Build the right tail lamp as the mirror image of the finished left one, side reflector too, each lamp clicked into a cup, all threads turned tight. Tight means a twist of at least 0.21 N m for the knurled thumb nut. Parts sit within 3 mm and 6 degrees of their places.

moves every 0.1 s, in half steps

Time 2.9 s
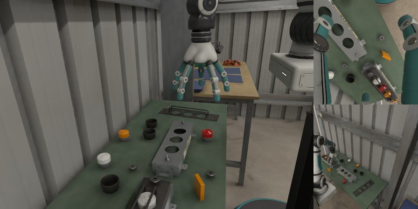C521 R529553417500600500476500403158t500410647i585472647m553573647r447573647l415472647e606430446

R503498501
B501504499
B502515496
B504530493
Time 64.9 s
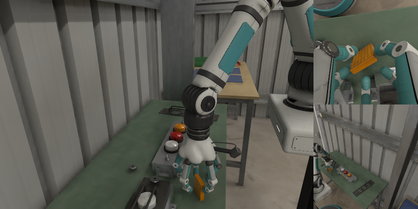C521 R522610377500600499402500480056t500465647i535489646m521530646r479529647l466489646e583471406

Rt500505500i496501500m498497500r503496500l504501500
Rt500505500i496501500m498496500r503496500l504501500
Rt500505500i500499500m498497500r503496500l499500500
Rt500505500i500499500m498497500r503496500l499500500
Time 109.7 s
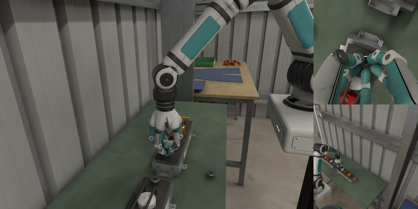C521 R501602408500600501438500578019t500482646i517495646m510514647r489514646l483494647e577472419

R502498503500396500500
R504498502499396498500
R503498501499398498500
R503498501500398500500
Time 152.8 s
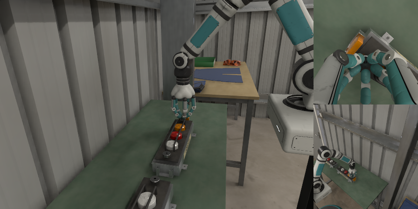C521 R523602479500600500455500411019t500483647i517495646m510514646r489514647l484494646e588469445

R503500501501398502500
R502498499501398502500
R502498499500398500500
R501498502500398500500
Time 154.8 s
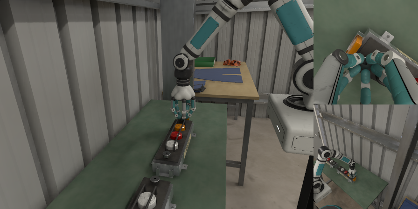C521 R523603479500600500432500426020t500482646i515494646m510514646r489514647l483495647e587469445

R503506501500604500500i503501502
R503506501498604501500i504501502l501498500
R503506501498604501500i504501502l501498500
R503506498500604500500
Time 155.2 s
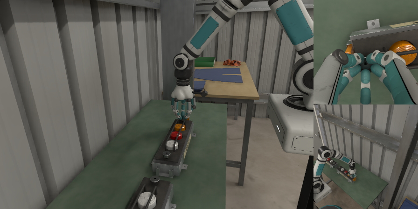C521 R523603479500600500401500485020t500482646i515494646m510514646r489514647l483495647e587469445

R503506498500604500500i504501502
R503506498498604501500i505501502l501498500
R503506501498606501500
R503506501499606498500l501497500
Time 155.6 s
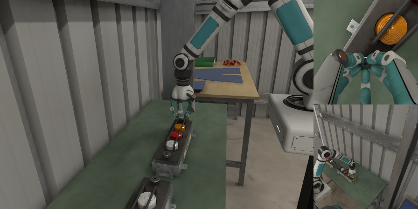C521 R523603479499600500419499558020t500482646i515495646m510514646r489514647l483495647e587469445

R503506498499604498500i505500502
R503506498500604500500i505500502
R503506498500604500500i506500503
R502506499500604500500i506499503r501500500
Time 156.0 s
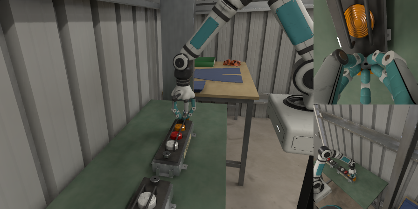C521 R523604479500600500492500600020t500482646i516496646m510515646r489514647l484494647e587469445

R502506499500604500500
R503506501500604500500m500499500
R504504500500604500500i498500499
R503504498500604500500t500501500i496500498l500499500
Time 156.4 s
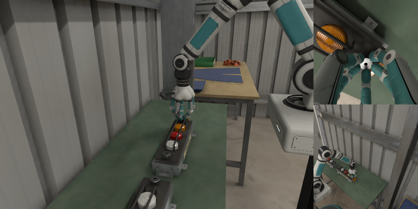C521 R523604479500600500564500577019t500482647i520495648m511513646r491515646l484493647e587469445

R503504498500604500500
R503504498498606501500m498501501r499499500l501500500
R503504498498606501500i498500499l500501500
R503504498500604500500i497500499
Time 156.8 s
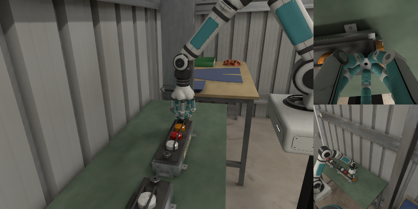C521 R523604479500600500600500509019t500482647i518494647m511513647r491515646l484493647e587469445

R503502498500594500500m497501500r498499500
R503492498500556500500m497502500
R503486498499510498500
R502488499500458500500l500501500
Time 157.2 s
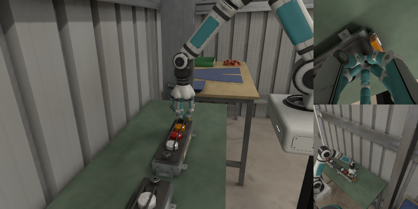C521 R523602478500600500598500482019t500483647i516494647m509515647r489514646l483494647e588469445

R501494502498418501500i501500500m501499500r501500500
R503498501500400500500i501500500
R503498501500398500500
R503498501500398500500
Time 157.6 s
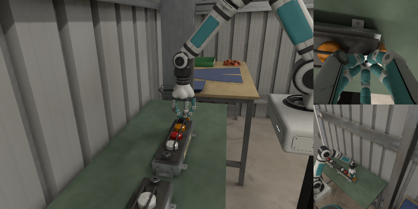C521 R523602478500600500585500553018t500483647i517494647m510514647r490514646l483495647e588469445

R501500502500398500500
R503500501500396500500
R503498501498396501500
R503498501498398501500
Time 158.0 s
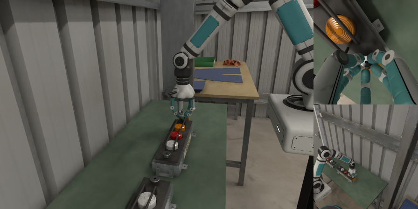C521 R523602479500600500523500597018t500483647i517494647m510514647r490514646l483495647e588469445

R503500501500398500500
R502500499500398500500
R500498500500398500500
R501498502500398500500
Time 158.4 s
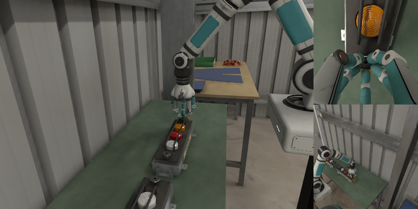C521 R523602479500600500448500586018t500483647i517494647m510514647r490514646l483495647e588469445

R503500501500398500500
R503500501500398500500
R503500501500396500500
R503498501498396501500
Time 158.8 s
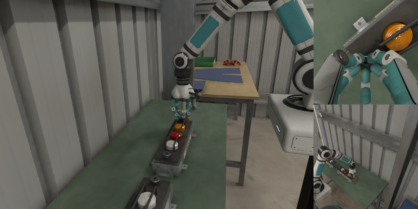C521 R523602479500600500403500525018t500483647i517494647m510514647r490514646l483495647e588469445

R502498499498398501500
R502498499500398500500
R503500501501398502500
R503500501501398502500
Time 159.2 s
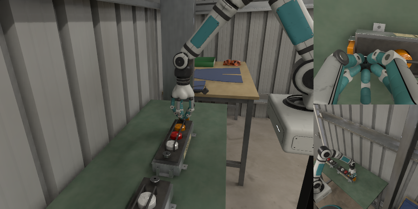C521 R523602479500600500413499450018t500483647i517494647m510514647r490514646l483495647e588469445

R503498501500398500500
R500498500500398500500
R501500502500398500500
R503500501500396500500
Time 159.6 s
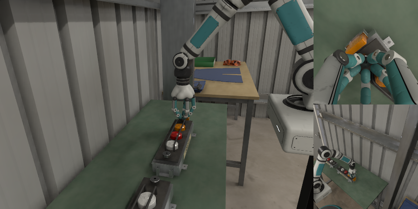C521 R523603479500600500473500404018t500483647i517494647m510514647r490514646l483495647e588469445

R503498501500396500500
R503498501501398502500
R502498499501398502500
R502498499500398500500
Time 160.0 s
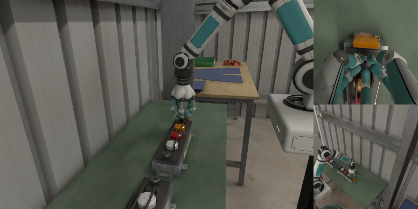C521 R523602478500600500548500412018t500483647i517494647m510514647r490514646l483495647e588469445

R503500501500410500500
R503500501500448500500
hold
hold
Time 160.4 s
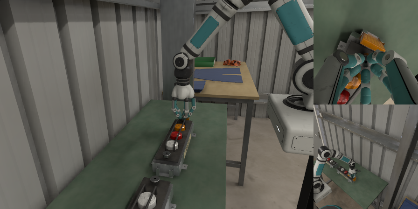C521 R523603479500600500574500433018t500483647i517494647m510514647r490514646l483495647e588469445

R503506501
R503512501500508500500
R501508502500544500500
R502506499500582500500t500499500
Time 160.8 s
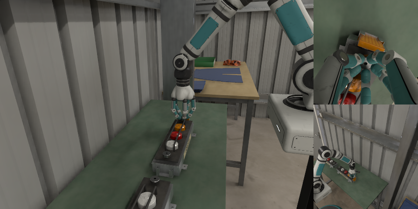C521 R523604479500600500557500418018t500483646i516495646m510514647r490514646l483496647e587469445

R502504499500600500500
R502504499498604501500
R503504501498604501500t500499501r500501500l501498500
R504504500500604500500i501501501m500500499
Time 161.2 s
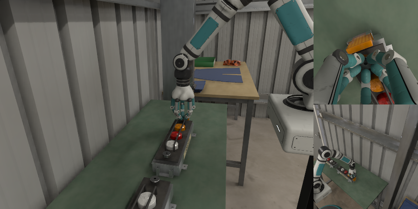C521 R523604479500600500484500401019t500482647i516494646m511514647r490514646l483496647e587469445

R503504498500604500500
R503504498500604500500
R504506500497604499500
R504506500497604499500i502501502
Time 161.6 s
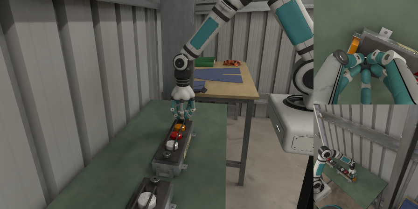C521 R523604479500600500420500440019t500482647i516494646m511514646r490515647l483495647e587469445

R504504500500606500500m500500501r500499500
R503504498500606500500i502501502
R503506498500604500500l501498499
R504506500500604500500i503501502
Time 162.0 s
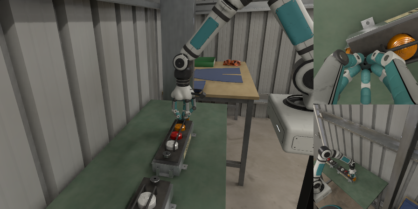C521 R523604479500600500400500504020t500482647i515495646m511514647r490514647l483495647e587469445

R504506500498604501500t500501500
R503506501498604501500i504500502l502498500
R503506501499604498500
R504506500499604498500t500500499
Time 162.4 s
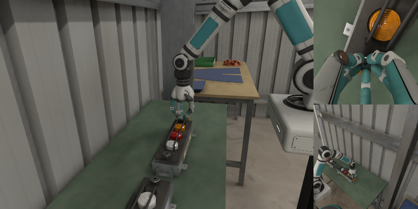C521 R523604479500600500439500579019t500482647i515495647m511514647r490514647l483494646e587469445

R503506498500604500500i505500501
R503506498500604500500
R503506498500604500500m499500499
R503506498500606500500
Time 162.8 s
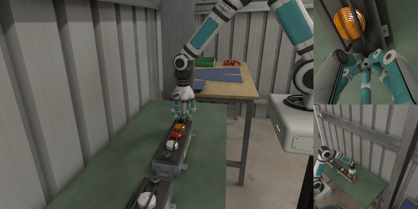C521 R523604479500600500512500599019t500482646i520495647m511514647r490514647l484494646e587469445

R502504499500606500500i498500500
R502504499500604500500i497500499
R502504499500604500500
R502504499498604501500r499499500l500499501
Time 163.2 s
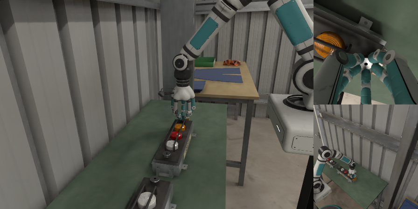C521 R523604479500600500578500563019t500482646i518495647m511514647r490514647l484495646e587469445

R504504500498604501500i497500499
R504504500500604500500m498500499
R502504499500604500500i497500499
R502502499500594500500m498500500
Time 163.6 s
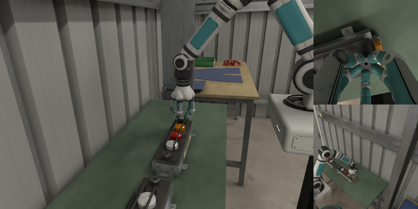C521 R523604479500600500600500491020t500482646i518494647m511515646r490514647l484495646e587469445

R504494500500558500500i497500499l499498502
R504486500500510500500m498499500
R502488499500456500500l499499500
R500494500500414500500i501500500m501500500l500501499
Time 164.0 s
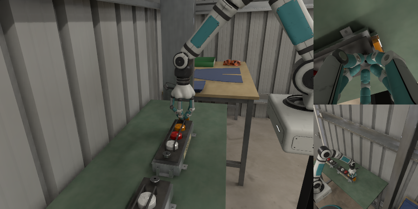C521 R523602478500600500600500499018t500482646i515494646m509514646r489514647l483493647e588469445

R503498501500396500500r500501500
R503498501500394500500
R503498501501394502500
R503500501501394502500
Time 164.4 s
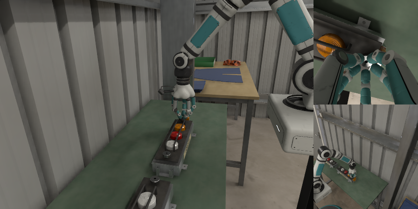C521 R523602479500600500570500571019t500482646i517494646m510514646r489514647l483494647e588469445

R503500501500394500500
R501498502500394500500
R500498500500394500500
R502500499500394500500
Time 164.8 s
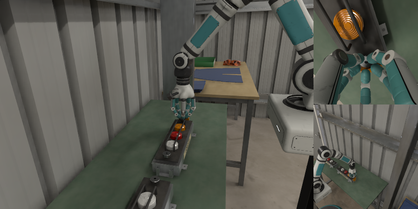C521 R523602479500600500498500600019t500482646i517494646m510514646r489514647l483494647e588469445

R503500501500394500500
R503498501500394500500
R503498501500394500500
R503500501500394500500
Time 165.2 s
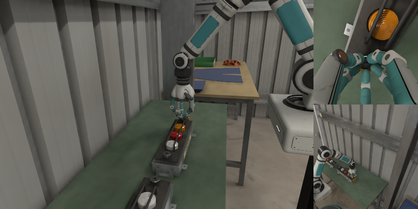C521 R523602479500600500434500575019t500482646i517494646m510514646r489514647l483494647e588469445

R503500501500394500500
R503498501500394500500
R502498499500394500500
R500500500500394500500
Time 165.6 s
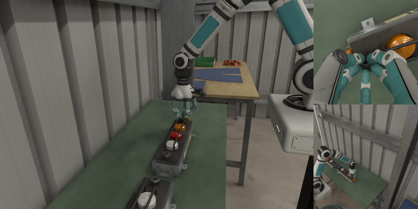C521 R523602478500600500400500494019t500482646i517494646m510514646r489514647l483494647e588469445

R501500502500394500500
R503498501500394500500
R503498501500394500500
R502500499500394500500
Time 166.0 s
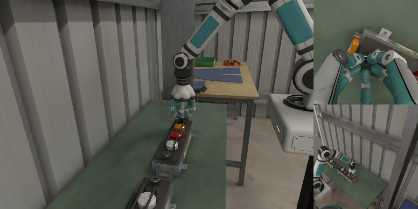C521 R523602479500600500428500431019t500482646i517494646m510514646r489514647l483494647e588469445

R503500501500394500500
R503498501500394500500
R503498501500394500500
R502498499500394500500
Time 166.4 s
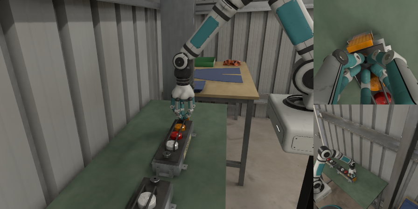C521 R523603479500600500509500400019t500482646i517494646m510514646r489514647l483494647e588469445

R502500499500426500500
R503500501498470501500
hold
R503498501501500502500
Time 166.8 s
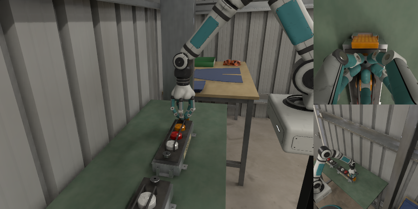C521 R523603479500600499532499405019t500482646i517494646m510514646r489514647l483494647e588469445

hold
R502498499500500500500
R501498502
hold
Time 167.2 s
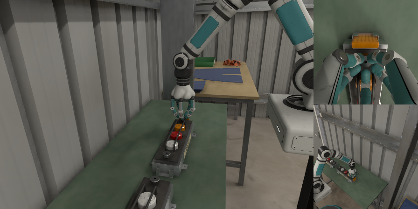C521 R523603479500600500532500405019t500482646i517494646m510514646r489514647l483494647e588469445

R503504501
R502510499
R502510499500532500500
R503504501500574500500
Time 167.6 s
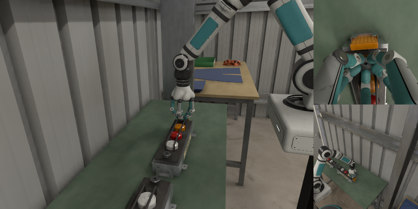C521 R523604479500600500516500401019t500483646i517494646m511514646r489515647l484495647e587469445

R504504500500598500500t500500501
R504504500500604500500
R504504500499606498500t500499501r500499500
R503504498497606499500i500501500
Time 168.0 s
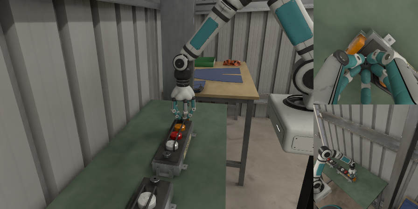C521 R523604479500600500442500418019t500483646i517494646m511514646r489515647l483495647e587469445

R503504498498606501500
R504504500500606500500
R503504498499606498500i500501501
R503504498500606500500t500498501i500501501
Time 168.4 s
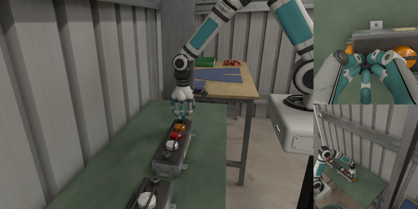C521 R523604479500600500401500483019t500483646i516494647m510514646r489515647l483495647e587469445

R503504498500606500500r501499500
R503504498498606501500
R504504500498606501500i501501500
R504504500500606500500
